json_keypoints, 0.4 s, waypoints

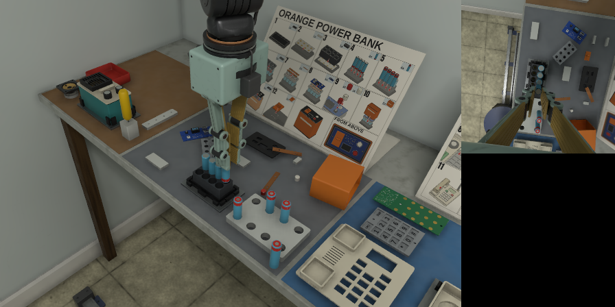R 693 -346 117, 0 0 -100, 0 -100 0, 17. Camera 261 115 643, 52 -57 -64, -73 -69 1
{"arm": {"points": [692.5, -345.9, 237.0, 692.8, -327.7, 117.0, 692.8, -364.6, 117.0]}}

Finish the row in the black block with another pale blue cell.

{"arm": {"points": [691.2, -345.8, 213.7, 691.8, -331.1, 93.6, 691.7, -361.2, 93.7]}}
